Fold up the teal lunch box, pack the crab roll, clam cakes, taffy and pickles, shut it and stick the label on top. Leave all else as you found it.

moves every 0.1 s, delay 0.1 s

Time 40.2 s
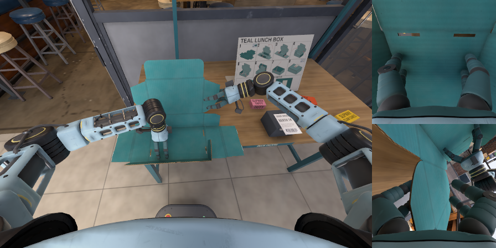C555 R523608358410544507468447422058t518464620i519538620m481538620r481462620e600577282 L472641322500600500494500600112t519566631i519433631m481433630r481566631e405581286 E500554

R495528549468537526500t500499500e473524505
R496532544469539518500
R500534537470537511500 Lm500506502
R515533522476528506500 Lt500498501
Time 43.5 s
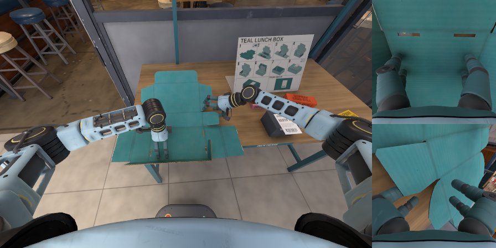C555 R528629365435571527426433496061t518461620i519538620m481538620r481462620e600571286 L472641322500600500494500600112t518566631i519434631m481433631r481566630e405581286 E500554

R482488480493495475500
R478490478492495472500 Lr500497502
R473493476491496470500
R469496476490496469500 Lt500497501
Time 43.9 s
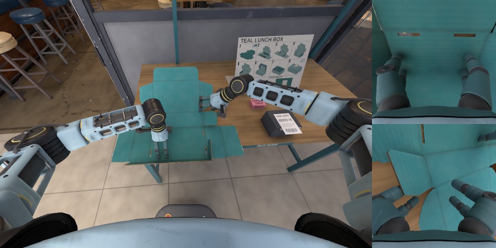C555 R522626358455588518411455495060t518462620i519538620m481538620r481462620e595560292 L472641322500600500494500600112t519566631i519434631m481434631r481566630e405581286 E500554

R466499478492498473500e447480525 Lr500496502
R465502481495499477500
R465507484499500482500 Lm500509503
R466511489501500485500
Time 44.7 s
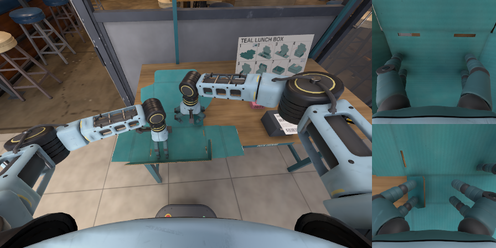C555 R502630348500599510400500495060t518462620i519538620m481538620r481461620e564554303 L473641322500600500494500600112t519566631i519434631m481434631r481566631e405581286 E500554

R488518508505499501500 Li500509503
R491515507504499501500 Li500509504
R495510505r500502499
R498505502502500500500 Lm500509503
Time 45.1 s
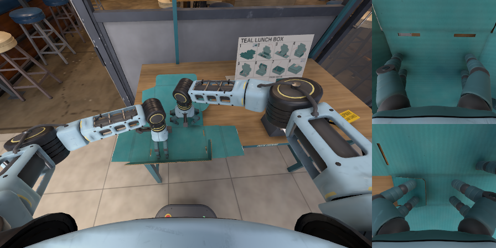C555 R497636350499599516400500495060t518462620i519538620m481538620r481462620e559558303 L473641322500600500494500600112t519566631i519434631m481434631r481566631e405581286 E500554

hold
Lr500495501
hold
Li500509503
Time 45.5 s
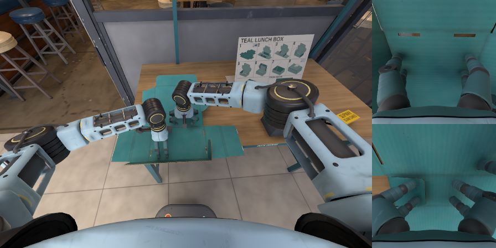C555 R497637351499598517400500495060t518462620i519538620m481538620r481463619e558558303 L473641322500600500494500600112t519566631i519434631m481434631r481566631e405581286 E500554

Rr500500501
Lr500496502
R501501500
Rr500499500 Lt500497502
Rr500499500
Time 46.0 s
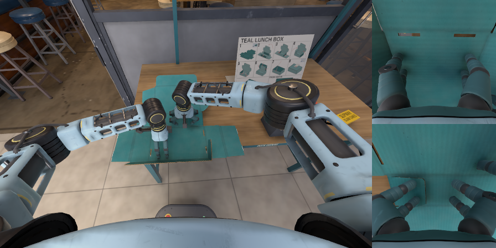C555 R497637351499598518400500495060t518462620i519538620m481538620r481463620e558558303 L473641322500600500494500600112t519566631i519434631m481434631r481566631e405581286 E500554

Li500509502r500495502
Rr500499500
Lt500496501
Rr500499500
R503495498498500500500t500492509i500512511m500512511r500488512
R509485494496500500500t500486511i500514511m500514511r500480513
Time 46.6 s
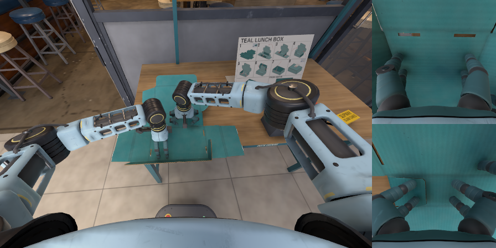C555 R497637351499598518400500495060t518462620i519538620m481538620r481462620e558558303 L473641322500600500494500600112t518566631i519434631m481434631r481566631e405581286 E500554

R517474491494500500500i500513509m500513509r500480511e520482500
R524464491493500501500t500493503i500506503m500506503r500489504 Lt501496501
R528456493493500504500t500497501r500497501 Li500508503r500495502
R530450496494500507500r500504499
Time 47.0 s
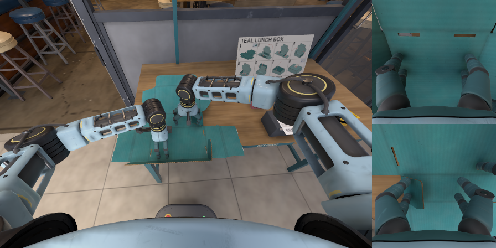C555 R502630348499599512400500495088t518448631i519553631m481553631r481442633e564554303 L473641322500600500494500600112t518566631i519434631m481434631r481566631e405581286 E500554

R529448495496500508500r500505498 Li500508504r500495503
R527450491498500506500r500504498
R531464484499501506500e544483483 Li500509504
R540486477499502509500 Lt500497502r500495502
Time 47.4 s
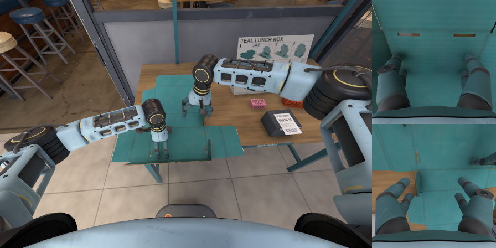C555 R511613346491599508401491495090t518447631i519553631m481553631r481446632e579547300 L472641322500600500494500600112t519566631i519434631m481434631r481566632e405581286 E500554

R550507471498504512500 Li500509503
R557518466498505515500
R561523464498506516500
R562524462498506517500 Lr500495501
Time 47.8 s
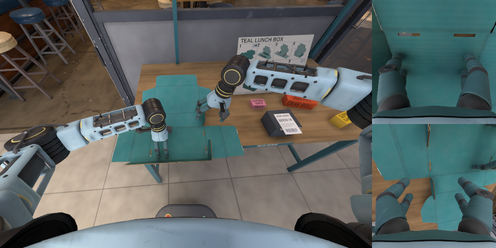C555 R526611337478597508402478499090t518447631i519553631m481553631r481447631e600547289 L472641322500600500494500600112t519566631i519434631m481434631r481566632e405581286 E500554

R562525462498506517500 Lt500497501
R561526463498506517500
R561528464499506515500
R561531466499505514500
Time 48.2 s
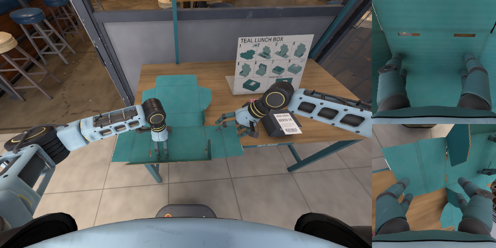C555 R547619325459591509409459506090t518447631i519553631m481553631r481447631e619554265 L472641322500600500494500600112t519566631i519434631m481434631r481566631e405581286 E500554

R560534469499505513500 Lt500497501
R559536472499504512500 Li500509502
R556541475499504511500 Lm500509504
R550548479499504510500
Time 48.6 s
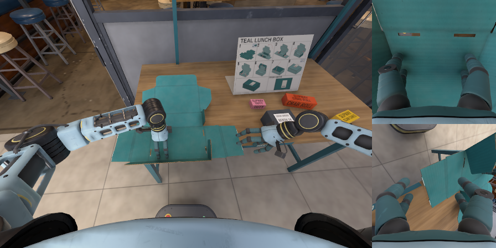C555 R567630314445583511418444512090t518447631i519553631m481553631r481447631e626555244 L472641322500600500494500600112t519566631i519434631m481434631r481566631e405581287 E500554

R537554485499503508500
R519557494
R504552500500501502500e495514530 Lm500509503
R495543504e493514529 Li500507503
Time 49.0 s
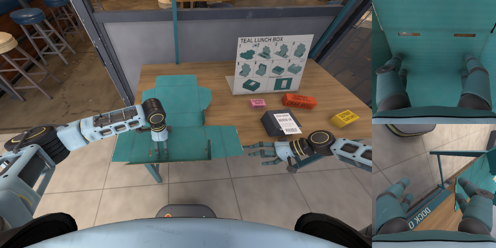C555 R581648308437576513425436516090t518447631i519553631m481553631r481447631e625557244 L472641322500600500494500600112t519566631i519435631m481434632r481566631e405581286 E500554

R494529505
hold
hold
R498501500500500499500 Lm500510503
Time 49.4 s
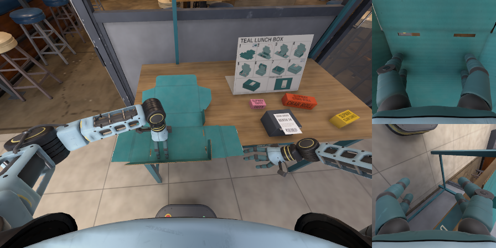C555 R580659309436576513426435516090t518447631i519553631m481553631r481447631e624561252 L472641322500600500494500600112t519566631i519435631m481434631r481566631e405581286 E500554

Li500507502m500510502
hold
hold
Lt500497501
